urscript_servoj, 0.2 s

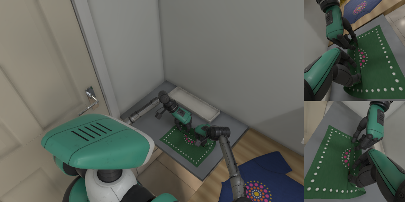R joints 71 30 -67 86 81 -59 -26, 550 1 34, 1 3 -100, 29 96 3, 10, tips 15 29 124, 15 64 125, 6 43 74, -10 40 66, -21 39 60. L joints 45 23 -23 91 63 -86 -45, 550 109 36, 2 -2 -100, -29 96 -3, 10, tips 15 -29 124, 15 -65 126, 6 -43 74, -10 -41 66, -21 -39 60. Torso joints 197. Base. Camera -55 -398 1090, 44 54 -72, 70 -71 -10
servoj([1.2470, 0.5235, -1.1750, 1.5093, 1.4050, -1.0378, -0.4596]) # right
rq_move(230) # right
set_thumb([0.015, 0.029, 0.124]) # right
set_index([0.015, 0.064, 0.125]) # right
set_middle([0.006, 0.043, 0.074]) # right
set_ring([-0.010, 0.040, 0.066]) # right
set_little([-0.021, 0.039, 0.060]) # right
servoj([0.7870, 0.4095, -0.4080, 1.5798, 1.1000, -1.5068, -0.7836]) # left
rq_move(228) # left
set_thumb([0.015, -0.029, 0.124]) # left
set_index([0.015, -0.065, 0.126]) # left
set_middle([0.006, -0.043, 0.074]) # left
set_ring([-0.010, -0.041, 0.066]) # left
set_little([-0.021, -0.039, 0.060]) # left
set_torso([0.197])
set_base([0.000, 0.000, 0.0000])

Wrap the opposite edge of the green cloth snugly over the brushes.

servoj([1.2298, 0.5583, -1.1826, 1.5837, 1.3677, -1.0173, -0.4303]) # right
rq_move(228) # right
set_thumb([0.014, 0.029, 0.125]) # right
servoj([0.7431, 0.4300, -0.4025, 1.6494, 1.0920, -1.4966, -0.7658]) # left
rq_move(229) # left
set_base([0.000, 0.000, -0.0001])
